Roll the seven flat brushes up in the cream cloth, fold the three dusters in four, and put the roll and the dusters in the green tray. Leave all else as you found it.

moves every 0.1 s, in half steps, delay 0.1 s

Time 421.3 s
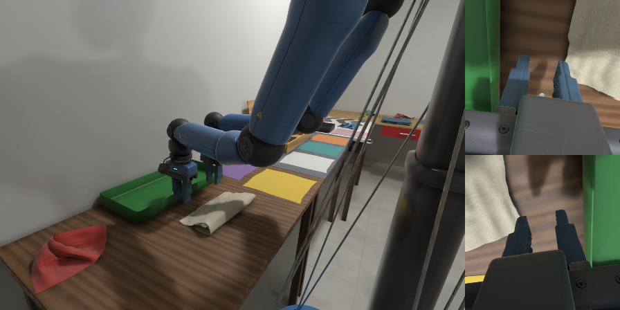C518 R484598465500600500416500554030e560529445 L460598428500600500584500446030e514531369

R507496502 L501496492
R515494504500500500515 L502494483500500500515
R529492506 L506492471
R540490510500500500507 L509490461501500502507
R547488510 L511488454
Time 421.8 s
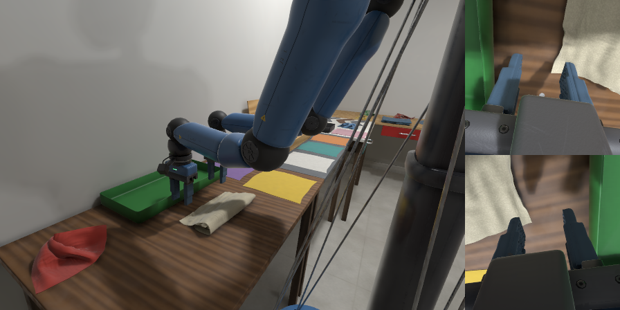C518 R489596466500600500416500554052e566531444 L461596422500600500584500446052e518533365

R550488510500500500508 L511488452500500500508
R550490507 L513490453
R549494506500500500507 L514494455500500500507
R547500503 L516500458
R544504499500500500507 L519504461500500500507
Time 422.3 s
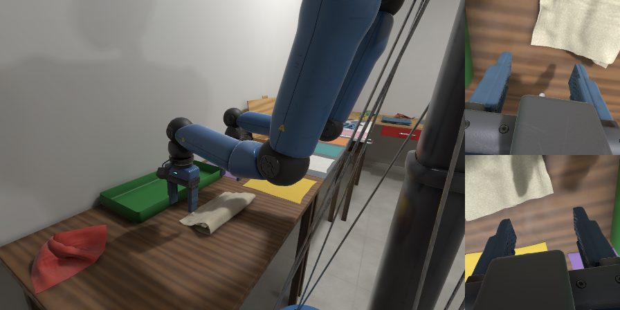C518 R502594468500600500416500554067e576534442 L464594410500600501584501446067e524535357

R546508495 L521506462
R548510494500500500507 L523510460500500500507
R547512493 L524512462
R542514493500500500507 L522514466500500500507
R534514495 L518514474
